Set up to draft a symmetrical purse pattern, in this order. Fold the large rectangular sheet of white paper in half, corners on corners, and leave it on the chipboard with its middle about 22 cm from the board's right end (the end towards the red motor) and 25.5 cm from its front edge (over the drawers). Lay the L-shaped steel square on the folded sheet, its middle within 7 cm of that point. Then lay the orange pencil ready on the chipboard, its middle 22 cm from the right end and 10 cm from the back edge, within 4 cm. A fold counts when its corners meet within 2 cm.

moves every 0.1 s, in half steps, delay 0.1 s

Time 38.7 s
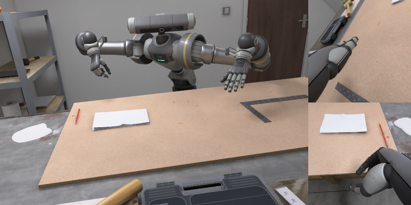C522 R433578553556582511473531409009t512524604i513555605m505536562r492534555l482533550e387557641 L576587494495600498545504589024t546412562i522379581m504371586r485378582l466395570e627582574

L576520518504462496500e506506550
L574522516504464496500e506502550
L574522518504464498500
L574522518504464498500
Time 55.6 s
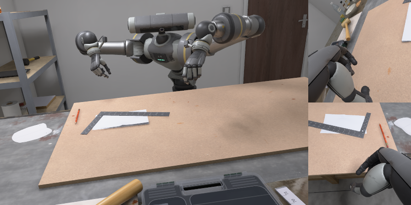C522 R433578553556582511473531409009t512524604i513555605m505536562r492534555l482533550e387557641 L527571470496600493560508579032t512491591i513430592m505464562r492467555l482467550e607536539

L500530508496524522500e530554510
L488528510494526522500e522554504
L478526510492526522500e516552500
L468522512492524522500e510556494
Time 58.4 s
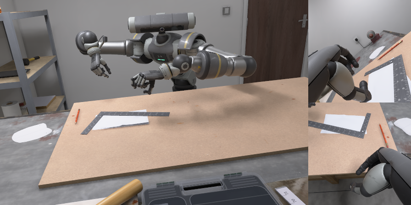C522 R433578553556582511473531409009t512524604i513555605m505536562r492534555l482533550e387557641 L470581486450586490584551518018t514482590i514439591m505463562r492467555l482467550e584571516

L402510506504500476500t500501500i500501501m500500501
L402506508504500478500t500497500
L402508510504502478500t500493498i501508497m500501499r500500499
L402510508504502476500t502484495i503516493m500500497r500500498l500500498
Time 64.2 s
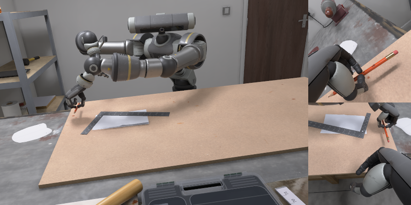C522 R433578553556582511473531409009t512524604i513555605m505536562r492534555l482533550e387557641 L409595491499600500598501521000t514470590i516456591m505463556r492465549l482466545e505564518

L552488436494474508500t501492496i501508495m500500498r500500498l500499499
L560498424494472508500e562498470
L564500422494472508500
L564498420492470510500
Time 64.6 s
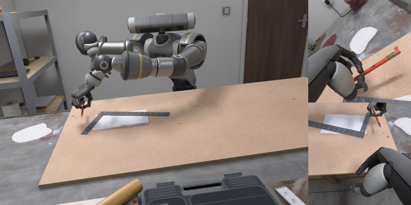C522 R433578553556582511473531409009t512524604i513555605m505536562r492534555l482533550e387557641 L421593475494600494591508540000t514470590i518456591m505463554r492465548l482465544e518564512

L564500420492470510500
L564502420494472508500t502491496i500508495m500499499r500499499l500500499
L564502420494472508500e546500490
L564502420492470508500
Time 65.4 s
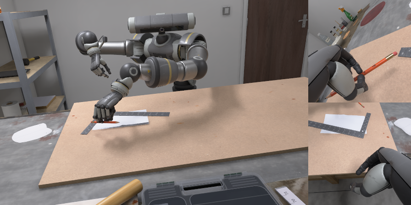C522 R433578553556582511473531409009t512524604i513555605m505536562r492534555l482533550e387557641 L450593439486597478563526573000t514470590i516456592m505462553r492464547l481465543e536567508

L562500424494470508500e512498498
L560502426494470510500e508496500
L550510436492476508500
L536524454494484504500
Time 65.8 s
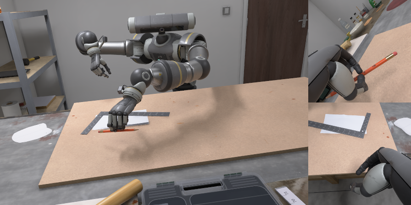C522 R433578553556582511473531409009t512524604i513555605m505536562r492534555l482533550e387557641 L462594423485594470544533583000t514470590i516456592m505462553r492464547l481465543e538567508

L520536472498492502500
L508542488
L504536496
L502530500
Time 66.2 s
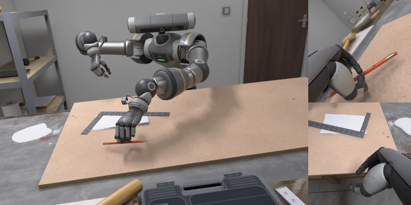C522 R433578553556582511473531409009t512524604i513555605m505536562r492534555l482533550e387557641 L465602419485594469541534585000t514470590i516456592m505462553r492464547l481465543e537571508

L500522500
L498520500
L498512500
hold
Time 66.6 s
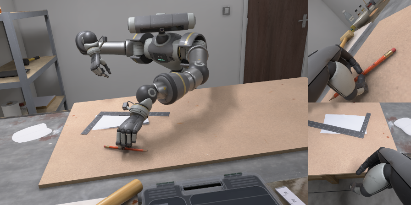C522 R433578553556582511473531409009t512524604i513555605m505536562r492534555l482533550e387557641 L465606419485594469541534584000t514470591i516456592m505462553r492464547l481465543e537573508

hold
Lt501495498i501504498
Lt500500499i500501500
Lt500501500i500499500
Lt500501500
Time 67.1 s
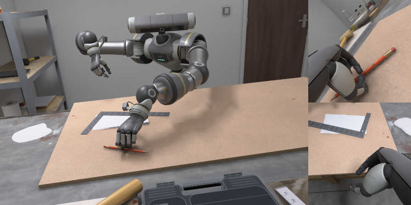C522 R433578553556582511473531409009t512524604i513555605m505536562r492534555l482533550e387557641 L465606419485594469541534584000t515471591i516456592m505462553r492464547l481465543e537573508

Lt500501500i500498499
Lt500502500i500498500
Lt500506500i499495500
Lt500511501i499490500m500501504r500500501l500500501
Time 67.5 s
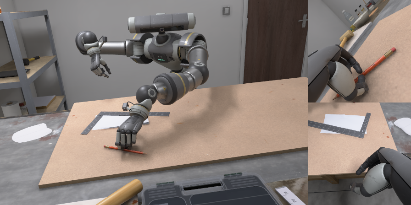C522 R433578553556582511473531409009t512524604i513555605m505536562r492534555l482533550e387557641 L465606419485594469541534584001t514472590i516453592m505462553r492464547l481465543e537573508

Lt499515500i498488500m500500505r500502505l501502504
Lt499514500m500500505r500501504l501501503
Lt499510499i499496500m500500505r500502506l501502503
Lm500501504l500500504
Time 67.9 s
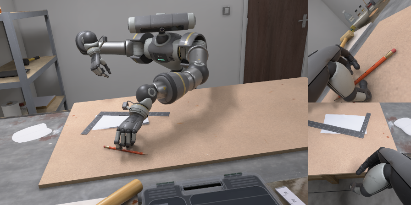C522 R433578553556582511473531409009t512524604i513555605m505536562r492534555l482533550e387557641 L465605419485594469541534584020t514484590i514441592m505462558r492465551l482467546e537573508

Lt501504500m500501503r500501504
hold
Lt502502500m500500501
hold
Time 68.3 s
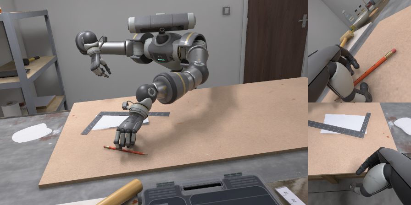C522 R433578553556582511473531409009t512524604i513555605m505536562r492534555l482533550e387557641 L465605419485594469541534585021t514486590i514441592m505463562r492466555l482467550e537573508

Lt502501500
Lt502500500
Lt503500500
L500508500t503499500
Lt503499500
Lt502498500
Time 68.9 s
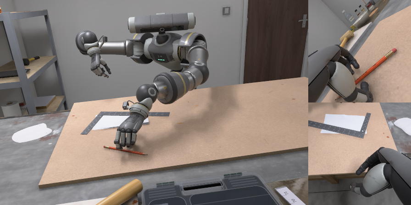C522 R433578553556582511473531409009t512524604i513555605m505536562r492534555l482533550e387557641 L465605419485594469541534584019t515484590i514441592m505463562r492466555l482467550e537573508

hold
Lt501498500
L498502498
L498492498t501498500
L500472502t500499500
L504452508t499499500
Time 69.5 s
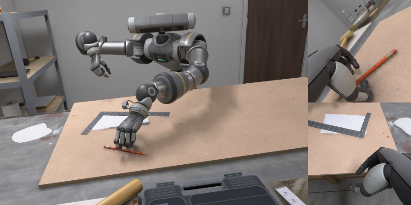C522 R433578553556582511473531409009t512524604i513555605m505536562r492534555l482533550e387557641 L465603419485594469541534585017t516482590i514441592m505463562r492466555l482467550e538572508

L512442520t498499500
L518440536e554472496
L524438546t499499500e562470496
L524436550e558474500
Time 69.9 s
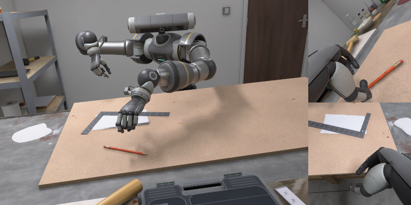C522 R433578553556582511473531409009t512524604i513555605m505536562r492534555l482533550e387557641 L469589426485594469541535584016t514481590i514441592m505463562r492466555l482467550e548566507

L522442546
L518454538
L512470524
L504488510
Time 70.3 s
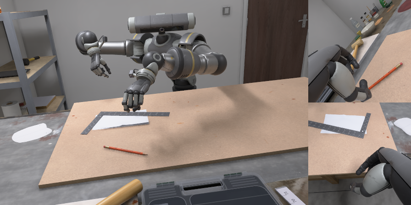C522 R433578553556582511473531409009t512524604i513555605m505536562r492534555l482533550e387557641 L473579434485594469541535584016t514481590i514441592m505463562r492466555l482467550e555563507

hold
hold
hold
hold
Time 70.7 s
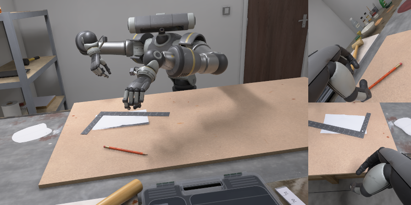C522 R433578553556582511473531409009t512524604i513555605m505536562r492534555l482533550e387557641 L473579435485594469541534584016t514481590i514441592m505463562r492466555l482467550e556563508

hold
hold
hold
hold
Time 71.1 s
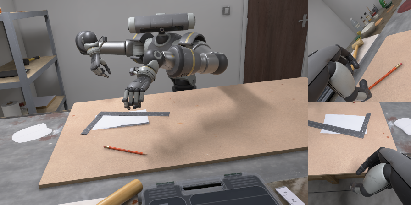C522 R433578553556582511473531409009t512524604i513555605m505536562r492534555l482533550e387557641 L473579435485594469541534584016t514481590i514441592m505463562r492466555l482467550e556563508

done
